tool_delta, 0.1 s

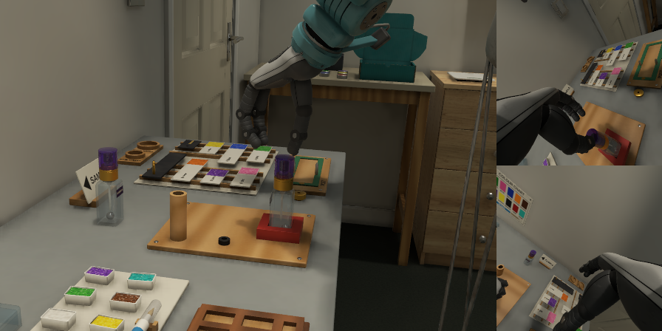R 31 -29 888, 0 100 0, -95 0 31, 96, tips 15 -12 123, 21 106 124, 4 106 125. L 45 190 738, 0 100 1, 80 1 -60, 40, tips 15 -19 125, 24 -74 125, 7 -74 125. Camera 332, 1 29 96, 100 -4 0

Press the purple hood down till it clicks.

R500500500 L501488508499499500499t500501500i500500500m500500500
